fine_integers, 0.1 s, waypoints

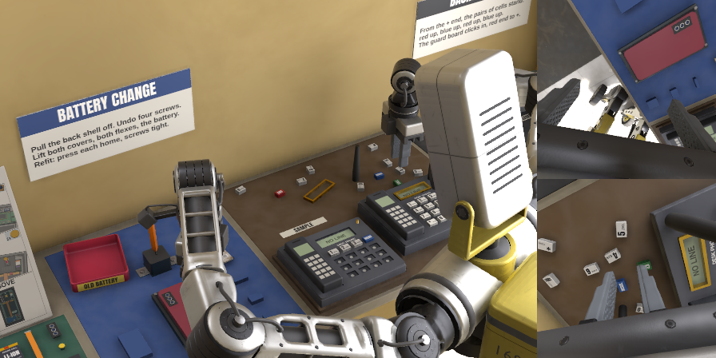R 435 -379 59, -1 1 -100, -87 50 1, 27. L 410 280 187, 0 0 -100, 45 -89 0, 110. Base. Camera -405 1052 1235, 52 -61 -60, -77 -64 -1
43522,-37890,5904,15730,-27183,-171,2700,40966,27958,18656,30536,7256,32,11000,0,0,0

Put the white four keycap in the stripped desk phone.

44477,-39961,3904,19272,-24850,-20,2700,40952,28019,18671,30550,7188,38,11000,29,8,4
